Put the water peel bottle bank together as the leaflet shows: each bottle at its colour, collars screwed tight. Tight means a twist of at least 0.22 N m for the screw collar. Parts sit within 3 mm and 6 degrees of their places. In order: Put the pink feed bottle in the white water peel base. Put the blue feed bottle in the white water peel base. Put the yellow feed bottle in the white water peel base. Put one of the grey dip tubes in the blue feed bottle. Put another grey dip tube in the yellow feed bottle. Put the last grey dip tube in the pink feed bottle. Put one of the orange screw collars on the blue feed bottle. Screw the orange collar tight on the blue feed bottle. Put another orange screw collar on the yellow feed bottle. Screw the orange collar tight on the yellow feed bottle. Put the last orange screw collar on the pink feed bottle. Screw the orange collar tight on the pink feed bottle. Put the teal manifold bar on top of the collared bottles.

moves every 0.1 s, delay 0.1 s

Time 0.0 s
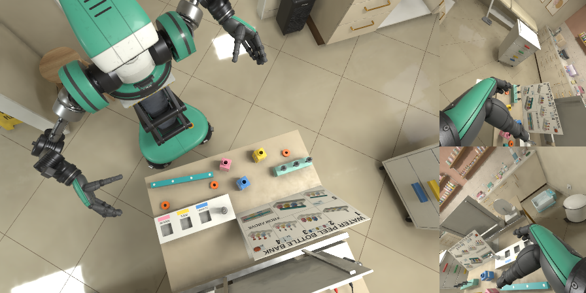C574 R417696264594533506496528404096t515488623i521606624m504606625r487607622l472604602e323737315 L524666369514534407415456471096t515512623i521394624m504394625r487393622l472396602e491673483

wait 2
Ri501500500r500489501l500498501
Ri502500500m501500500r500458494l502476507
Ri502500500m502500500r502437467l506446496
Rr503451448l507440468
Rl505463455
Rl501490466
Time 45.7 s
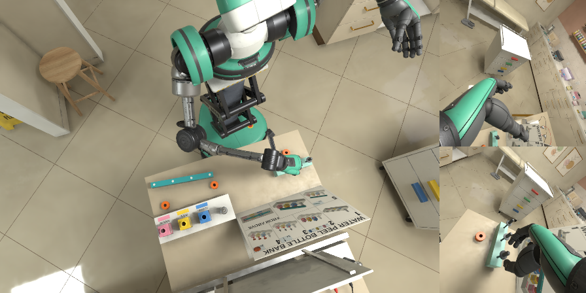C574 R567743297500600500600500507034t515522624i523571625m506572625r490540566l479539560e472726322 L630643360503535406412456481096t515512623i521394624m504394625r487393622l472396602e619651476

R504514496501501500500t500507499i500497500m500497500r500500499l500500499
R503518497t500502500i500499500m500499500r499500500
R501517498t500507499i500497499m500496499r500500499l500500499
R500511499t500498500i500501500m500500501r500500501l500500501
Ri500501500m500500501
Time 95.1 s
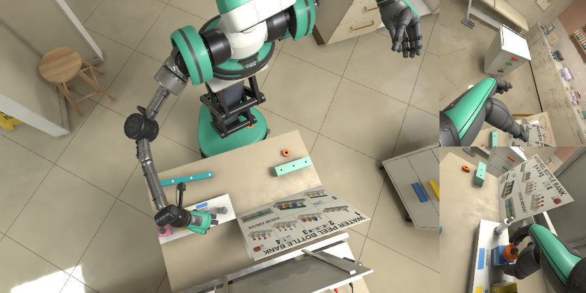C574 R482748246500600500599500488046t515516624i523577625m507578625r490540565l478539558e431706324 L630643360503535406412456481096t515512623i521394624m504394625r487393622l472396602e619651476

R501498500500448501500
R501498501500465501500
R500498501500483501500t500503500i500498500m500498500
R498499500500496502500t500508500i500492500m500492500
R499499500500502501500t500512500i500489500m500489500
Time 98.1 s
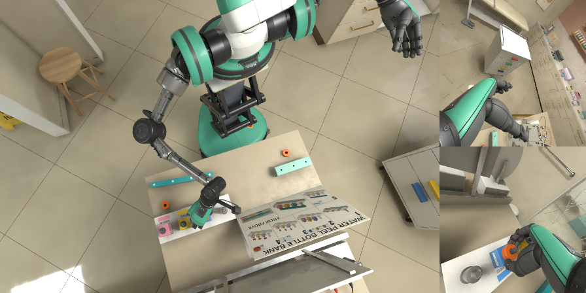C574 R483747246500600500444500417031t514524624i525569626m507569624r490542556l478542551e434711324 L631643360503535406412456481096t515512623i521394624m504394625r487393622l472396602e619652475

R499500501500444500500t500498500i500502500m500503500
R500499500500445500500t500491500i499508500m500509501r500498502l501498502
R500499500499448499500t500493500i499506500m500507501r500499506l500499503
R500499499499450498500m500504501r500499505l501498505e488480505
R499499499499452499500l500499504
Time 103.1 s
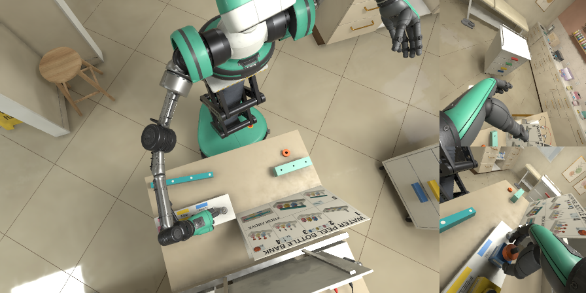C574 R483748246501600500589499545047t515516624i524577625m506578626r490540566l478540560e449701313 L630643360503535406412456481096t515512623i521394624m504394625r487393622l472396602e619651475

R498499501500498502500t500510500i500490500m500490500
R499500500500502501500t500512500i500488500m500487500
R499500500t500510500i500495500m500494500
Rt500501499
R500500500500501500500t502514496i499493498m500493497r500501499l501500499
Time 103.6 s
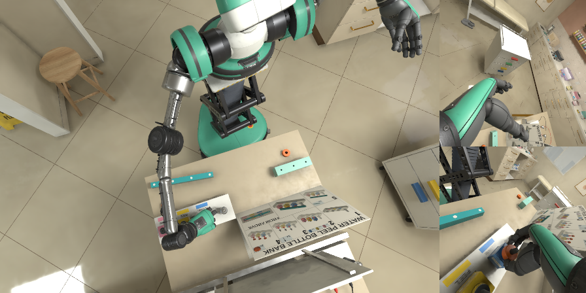C574 R483748246500600500584500555030t515523625i524569626m506568626r490540566l478540560e453699311 L630643360503535406412456481096t515512623i521394624m504394625r487393622l472396602e619651475

Rt503525492i498487496m500488494r500500497l501500497
Rt504532489i498484495m499485493
Rt503531489r500500497l501500497
R500500500500501500500t503532488i497483495m499485494r500500497l500500498
R500501500500516500500l500500498
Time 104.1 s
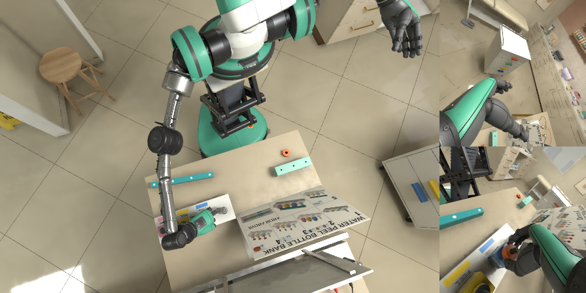C574 R483748246500600500584500554027t515525624i525567625m506567625r491540563l479540557e453699311 L630643360503535406412456481096t515512623i521394624m504394625r487393622l472396602e619651475

R500502500500537500500t503530489r499500497l500500498e453515523
R499502501500551500500
R499502502501555499500t503528490i498484495m500486494r500501497l500501498
R500502502500555499500t503527491i498485496m501486495l500501498
R501502501500555499500t504526491i498486496m501487495r500501498l500501498
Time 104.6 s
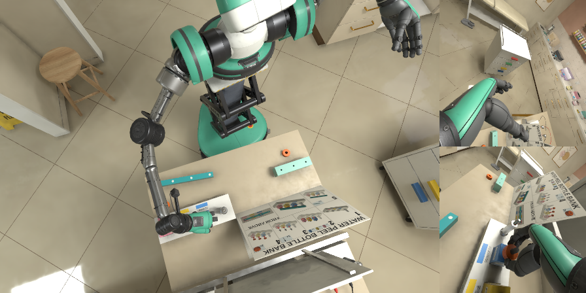C574 R483748246499600500600501495027t514526624i524567625m505567625r490540559l479540553e432704322 L630643360503534406412456481096t515512623i521394624m504394625r487393622l472396602e619652475

R501502502500552499500t504525492r499501499
R501502502500549499500t504524492i498487496l500501499
R501502502500547499500m499487495r500502499
R501502502500549499500e497501504
R501502501500550500500t505525492
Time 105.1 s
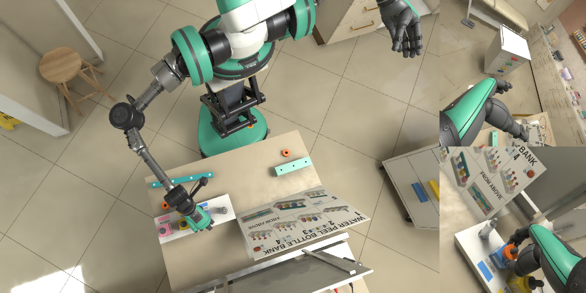C574 R483748246500600500558500419027t514525624i525567625m506567625r490542556l478542551e418697332 L630643360503534406412456481096t515512623i521394624m504394625r487393622l472396602e619652475

R501502500501553500500t505526491i497487496
R501502500501555501500
R501502500500557501500
R501502500500553501500t503521494i498489497m500490496e540523478
R501501501500536501500t501507499i500496499m500496499
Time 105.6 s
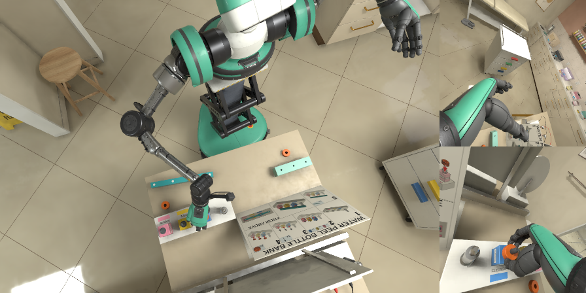C574 R483748246501600499460500408027t515525624i524567625m506567625r490543556l478542551e431709326 L630643360503535406412456481096t515512623i521394624m504394625r487393622l472396602e619651475

R501501501501514501500t500499500i501500500m500501500
R500501501501484501500t500499500i500501500m500501500
R500501501501459501500t500499500i500502500m500502500
R499500502500446500500t500498500i499502500m500502500
R500500502500444499500t500495500i500505500m500506500r500499501l500499501
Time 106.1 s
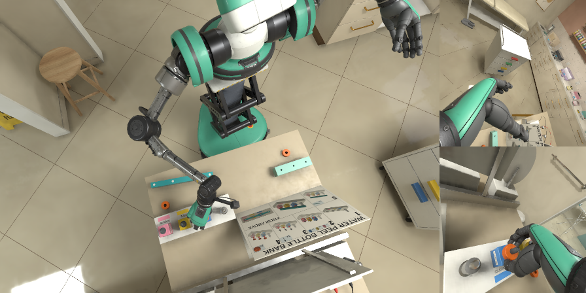C574 R483749246499600500465500406032t515523624i525570625m506569625r490543556l478542551e428708327 L631643360503535406412456481096t515512623i521394624m504394625r487393622l472396602e619652475

R500499501500446499500t500493500i499508500m500507500r500497503l500500503
R500499500499449499500t500495500r500498506l501498505
R499499499499451499500i500503500r500499504l500499503
R499499498499452499500r500500503l501498503
R500499498499452499500i500499500r500500502l501499503
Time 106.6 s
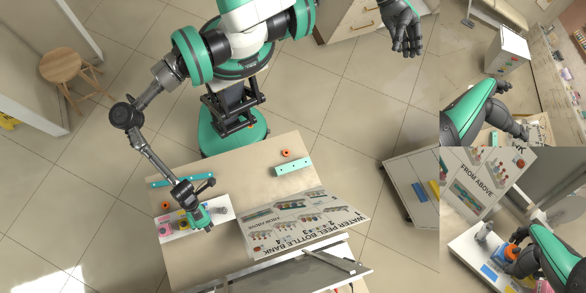C574 R483749247499600501554501416046t514516624i524578625m506577625r490540561l478540555e417698333 L630643360503534406412456481096t515512623i521394624m504394625r487393622l472396602e619652475

R500499499500450499500r500500502l501499503
R500499499500447500500r500500502
R501499499500445500500r500500502l500500502
R501500499500444500500r500500502l500500501
R501500499500444501500
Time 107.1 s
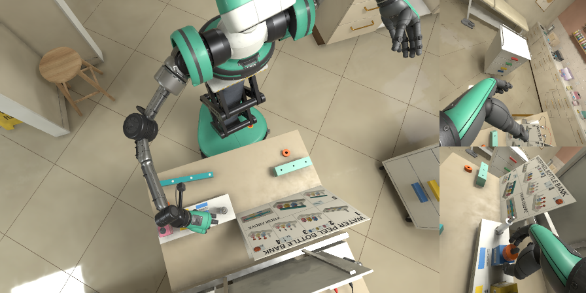C574 R482748246500600500599500490046t514516624i524577625m506577625r490540564l479539559e431705323 L630643360503535406412456481096t515512623i521394624m504394625r487393622l472396602e619652475

R501499500500449501500
R501498501500467501500
R500498501500485501500t501503500i500497500m501497500
R498499501501497502500t501509500i500491500m501491500
R499500500501507501500t500512500i500488500m500488500
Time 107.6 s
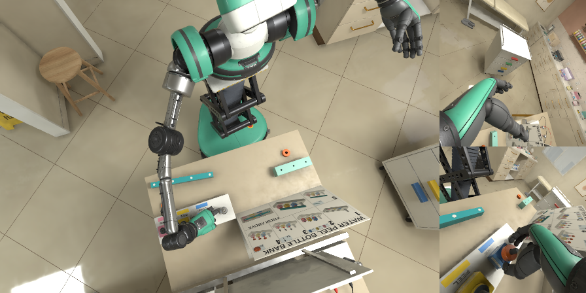C574 R483748246501600499583499556045t515516624i524576625m506576625r490540566l479539560e453699311 L631643360503535406412456481096t515512623i521394624m504394625r487393622l472396602e619652475

R499502500500527501500t500511500i500495500m500495500e464513516
R499502500500545500500t500499500
R499502502500554499500t502511497i499494498m500495498r500500499l500500499
R499501502500556499500t504523492i498487496m499488495r500500497l500500497
R500500502500556499500t505532489i498483495m499485494l501500497
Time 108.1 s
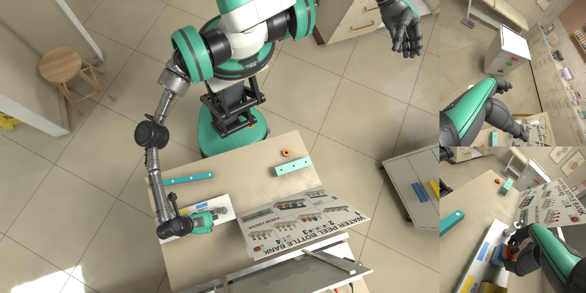C574 R483749246499600500600501507030t514523624i524569625m507568625r490540565l479539559e436705320 L630643360503535406412456481096t515512623i521394624m504394625r487393622l472396602e619652475

R501500501500554499500t505530489m499485494r500500497e459481529
R501500501500551499500t505530489i497483495m500484494r500500497l501501497
R501500501500548499500
R501500501500548499500i497483495r500500497l500500498e491497509
R501501501500549500500r500500497l500500498
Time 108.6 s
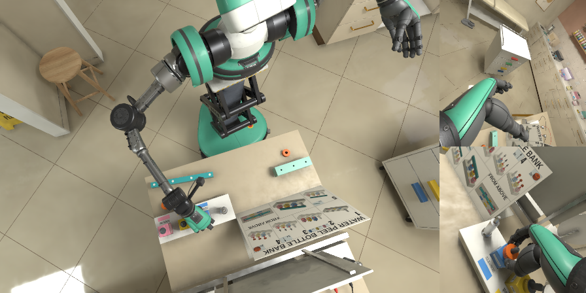C574 R483749246499600501566501425027t514525624i524568625m506567625r491540560l479540555e418698332 L630643360503535406412456481096t515512623i521394624m504394625r487393622l472396602e619652475

R501501500500552500500
R501501500500554500500t505528490m499485495r499501498l500501498
R501500500500556501500
R500500500500556501500
R501500500500547501500t502516496i499491498m500492498e537519480
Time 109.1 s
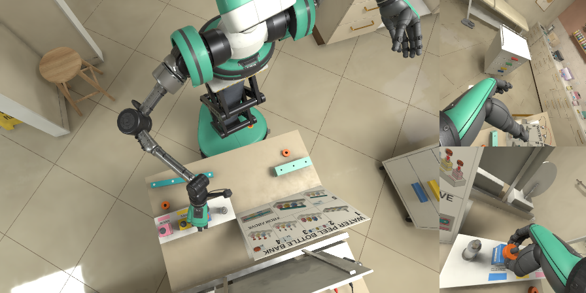C574 R483749246501600500481501402027t515525624i524568625m506567625r490541557l479540552e424706329 L630643360503535406412456481096t515512623i521394624m504394625r487393622l472396602e619652475

R501500500500529501500t499502500i500499500m501500500
R501499500500502501500t499499500i500501500m500501500l500500501
R500499501500473501500t500499500i500502500m500502500
R499500501500453501500t500499500i500502500m500502500
R499500501500445500500t500498500i500502500m500503500r501500500
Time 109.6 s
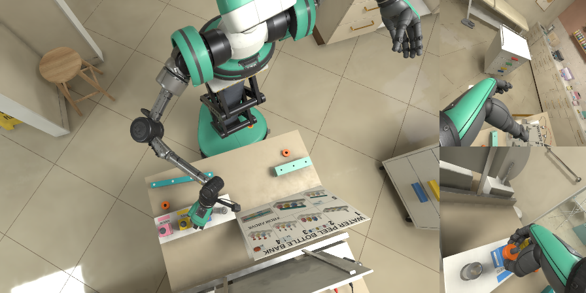C574 R483749246500600500455500411031t515523624i525570626m506569625r490541557l478540552e431709326 L631643360503535406412456481096t515512623i521394624m504394625r487393622l472396602e619652475

R500499501500444499500t500492500i499507500m500508500r500500502l501499502
R500498501500447499500t500494500m500507500r500501504l501498503
R500498499499450499500r500499505l501498503
R499499499499452499500r500500503l501499503
R499499498499453499500r500500502l500500502
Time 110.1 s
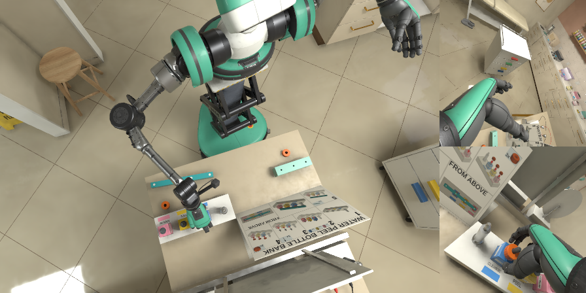C574 R483749247499600501545501411046t515516624i524577626m506577625r490541561l479538555e418698332 L630643360503534406412456481096t515512623i521394624m504394625r487393622l472396602e619652475

R499499498500451499500r500500502
R500499498500448499500r500500502l500500501
R501499499500446499500r500500502l500500501
R501499499500445500500r500500502l500500501
R500500499500444501500l500501501
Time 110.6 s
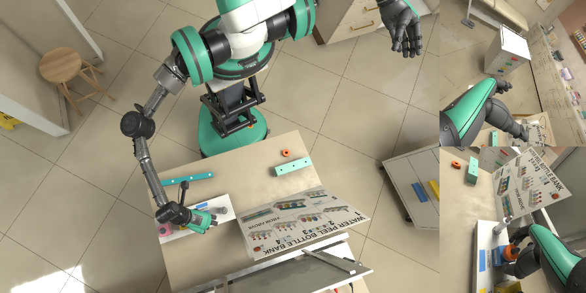C574 R483749246500600500598500478046t515516624i524577626m506577625r490540564l479538558e428705325 L630643360503535406412456481096t515512623i521394624m504394625r487393622l472396602e619652475

R500500499500444501500
R501498500500456501500l500501501
R501497501500475501500
Rt500506500i500494500m500494500
R498500501500500501500t500511500i500488500m500489500
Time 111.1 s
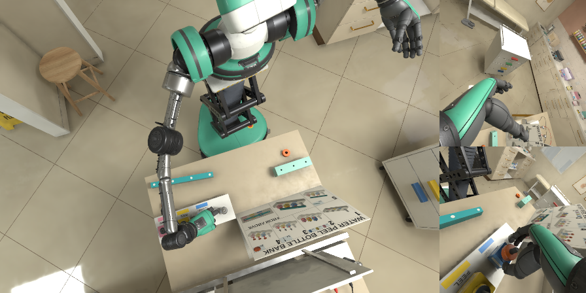C574 R483749246501600500583499556046t515516624i524577626m506577625r490540566l478539559e454699311 L631643360503535406412456481096t515512623i521394624m504394625r487393622l472396602e619652475

R499500500500503501500t500512500i500487500m500488500
Rt500503499i500497499m500498499
Rt501513497i499495498m500496498r500500498l501500498
Rt503526491i498490496m500490495r500500497
Rt503531489i498485496m500486495l501500497
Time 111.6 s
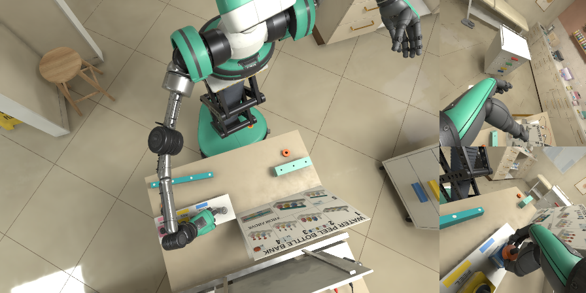C574 R483749246500600500584500554029t515525624i524568625m506569625r490540565l479539558e453700311 L630643360503535406412456481096t515512623i521394624m504394625r487393622l472396602e619652475

R499499500500501500500i498485495m500486494r500500497
R500501500500517500500t503529490i498483495m500484494r500500497l500500498
R500502501500538500500r500500497l500500498e452516524
R499501502500551499500r500500497l500500498
R500501502500555498500
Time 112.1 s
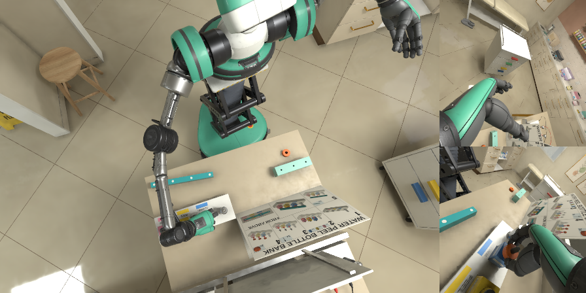C574 R483749246499600500595501532027t515526624i525568625m507568625r490540561l479540555e444703315 L631643360503535406412456481096t515512623i521394624m504394625r487393622l472396602e619652475

R501501502500555498500i497485496m499485495r500501497l500501498
R501501502500555499500
R502501501500553499500
R502501501500550499500t506528490m499486494r499501499l500501498
R502502501500548499500
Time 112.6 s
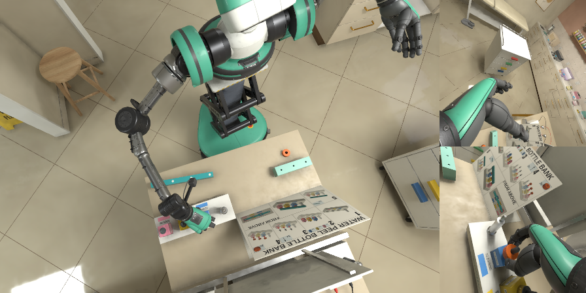C574 R483749246499600500581501441027t514526624i524567625m506568625r491541557l479541552e421701330 L630643360503535406412456481096t515512623i521394624m504394625r487393622l472396602e619652475

R501502501500549499500t506527491i498486496m500486495r499501499l500501499
R501502501500550500500t505527491r500502499e508514497
R501502500500553500500
R501502499501555500500
R501501499501555500500
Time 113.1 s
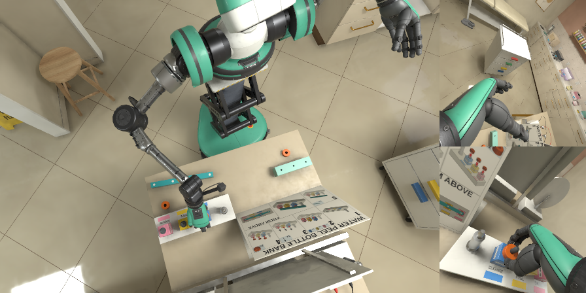C574 R483749246500600500507500400027t515526624i524568625m507568625r490543556l478542551e421703331 L630643360503535406412456481096t515512623i521394624m504394625r487393622l472396602e619652475

R501501500500548501500t502517496i498492498m499492498e536519480
R501501500500530501500t500503500i500499500m500499500
R501501500500505501500t500499500i500501500m500501500
R501501501501476501500t501499500i500502500m501501500
R499501501501455501500t501499500i500502500m500502500
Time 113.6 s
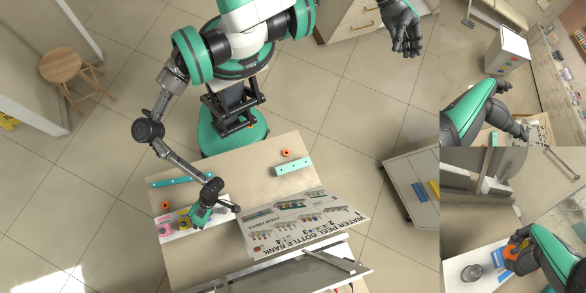C574 R483749246501600499447500415030t514524625i524568626m506569625r490543556l478542551e433711325 L631643360503535406412456481096t515512623i521394624m504394625r487393622l472396602e619652475

R499500501500446500500t500498500i500502500m500502500
R499499501499445499500t500493500i500507500m500508500r500498502l500499502
R500499501499448499500i500507500r500499504l501498503
R500499500499451499500m500505500r500498507l501498505
R499499499499453499500t500499500m500501500l500499503
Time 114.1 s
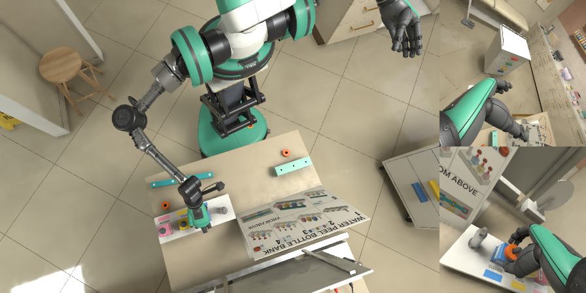C574 R483749247499600501531501405044t515518625i524576626m507577625r490542558l478541553e419700332 L630643360503534406412456481096t515512623i521394624m504394625r487393622l472396602e619652475

R498498499499453499500m500499500r500500504
R499499499500451500500r500500502l500500502
R500499498500448500500i499500500r500500502
R501499498500445499500
R501499499500444499500r500499501l500500502
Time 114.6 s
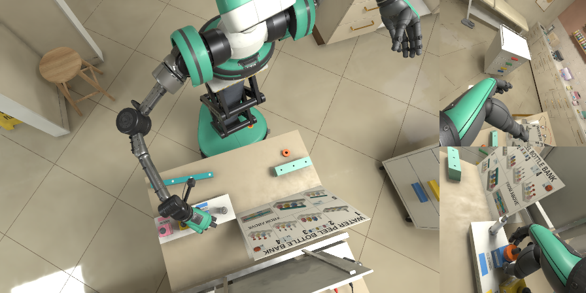C574 R483749246499600500592501461046t515516625i524578626m507577625r490541564l478539557e424703328 L630643360503534406412456481096t515512623i521394624m504394625r487393622l472396602e619652475

R501500499500445500500r500499501
R500500499500446501500
R500498500500457501500l501500501
R500497501500475501500
R499499501500491502500t500506500i500494500m500495500
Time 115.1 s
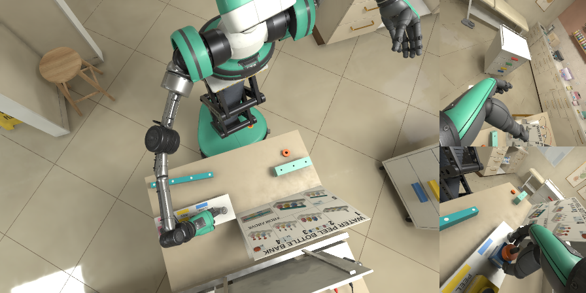C574 R483749246502600500587499549046t515516625i523578626m507577625r490540566l478539559e451701312 L630643360503535406412456481096t515512623i521394624m504394625r487393622l472396602e619652475

R499500500500500502500t500511500i500489500m500489500
R499500500500503501500t500512500i500487500m500488500
Rt500505499i500498499m500498499
Rt501516495i499494497m499495497r500501498l500500498
Rt503528490i498488496m499490495r500500497
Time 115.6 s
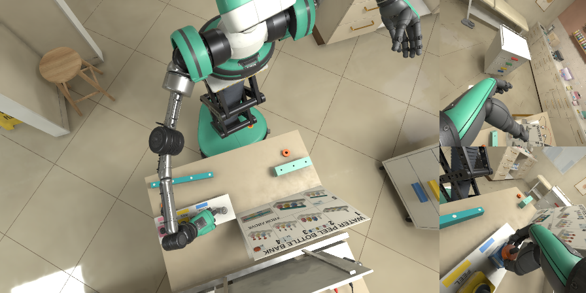C574 R483749246500600500584500554030t515523625i524569626m507568626r490540566l479539560e454700311 L630643360503535406412456481096t515512623i521394624m504394625r487393622l472396602e619652475

Rt503530489i498484496m499486495r500500497l501500497
R500499500500501500500t503529490i498483496m500485495r500500497
R500501500500516500500i498482495r500500497l501500498
R500502501500536500500t503529489r500500497l500500498e452517523
R498501502500544500500t504530489i498484495r500500497l500500498
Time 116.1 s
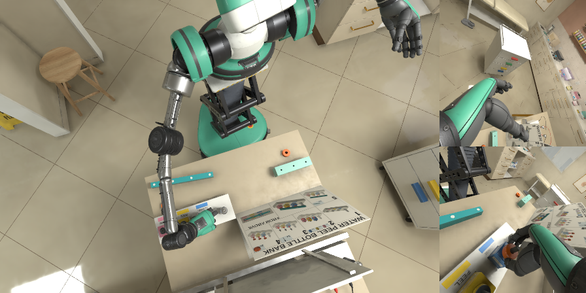C574 R483749246500600500588500547027t515526624i524569625m506568625r490540562l479539556e451701312 L631643360503535406412456481096t515512623i521394624m504394625r487393622l472396602e619652475

R499501502500539499500
R500501501500526498500r500501497l500501498
R501501500500512499500
Rt506529490m499487495l500501498
hold
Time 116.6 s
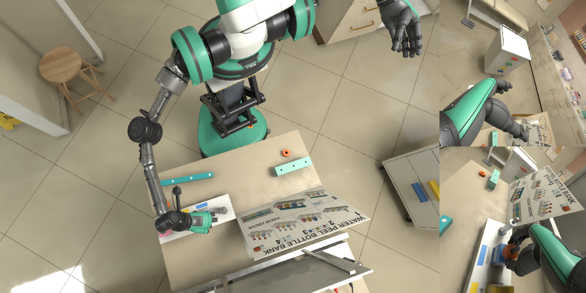C574 R483749246500600500600500495027t513526624i524568625m506568625r491541558l479540553e432705322 L630643360503535406412456481096t515512623i521394624m504394625r487393622l472396602e619652475

Rt506528490i498486496r499501499l500501499
R500501501500507499500
R500501501500518499500
R500501501501526500500t507527490i497486496r500502499
R501501501501528500500
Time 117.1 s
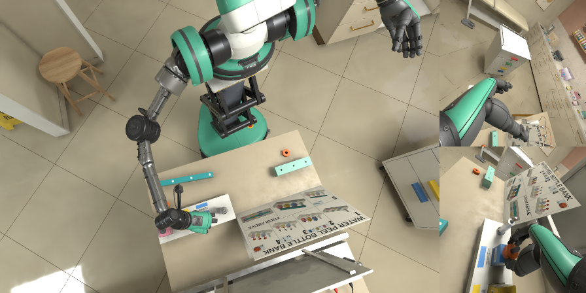C574 R483749246500600500599500484027t513526624i525568625m506568625r490542556l478542551e429705324 L630643360503535406412456481096t515512623i521394624m504394625r487393622l472396602e619652475

R501501501500522499500
Rt510528490
Rt512529490
hold
Rt514529490
